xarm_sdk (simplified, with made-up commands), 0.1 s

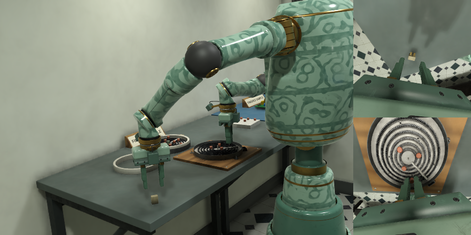R 313 8 71, -1 0 -100, 13 -99 0, 11. L 363 490 68, 1 0 -100, -71 -70 -1, 40. Base. Camera -312 1421 551, 51 -83 -23, -86 -51 -7
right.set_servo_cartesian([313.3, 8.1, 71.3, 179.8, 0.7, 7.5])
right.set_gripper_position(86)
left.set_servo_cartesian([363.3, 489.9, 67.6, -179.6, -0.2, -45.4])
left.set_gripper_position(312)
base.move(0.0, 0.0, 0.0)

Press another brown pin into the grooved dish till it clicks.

right.set_servo_cartesian([313.6, 8.3, 69.9, 179.8, 0.7, 7.5])
right.set_gripper_position(1)
left.set_servo_cartesian([363.1, 490.0, 67.4, -179.6, -0.2, -45.4])
